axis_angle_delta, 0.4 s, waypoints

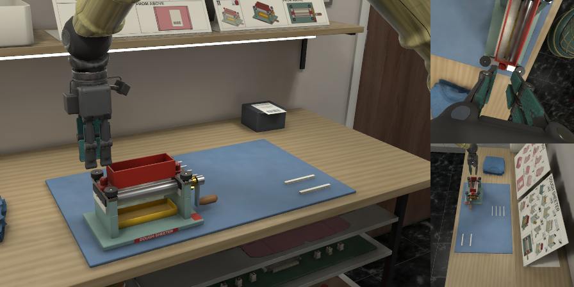R 620 -677 190, 0 0 -100, -23 97 0, 29. Base. Camera 653 220 562, -28 -89 -37, -96 29 3

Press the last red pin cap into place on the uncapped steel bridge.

position: -2.1 3.1 6.2; rotation: 0.42 0.91 0.01 0.5; gripper: 8.3
base: 0.0 0.0 0.0
